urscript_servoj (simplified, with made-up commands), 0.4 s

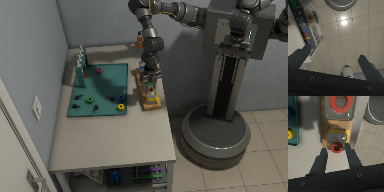R joints -50 141 31 110 -52 18 105, 496 -377 134, 0 0 -100, -72 69 0, 40. L joints 158 -5 -137 94 -27 63 -162, 458 23 399, 0 0 -100, 0 100 0, 110. Torso joints 743. Base. Camera 1636 48 1289, -65 -27 -71, -35 94 -4
right: servoj([-0.8716, 2.4560, 0.5419, 1.9180, -0.9017, 0.3168, 1.8305])
right: rq_move(162)
left: servoj([2.7499, -0.0877, -2.3825, 1.6424, -0.4740, 1.1078, -2.8311])
left: rq_move(0)
set_torso([0.743])
set_base([0.000, 0.000, 0.0000])

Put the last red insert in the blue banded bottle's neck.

right: servoj([-0.7380, 2.4441, 0.6249, 1.8926, -1.0637, 0.4658, 1.7833])
left: servoj([2.7492, -0.0884, -2.3839, 1.6400, -0.4739, 1.1093, -2.8324])
set_base([0.000, 0.000, 0.0002])
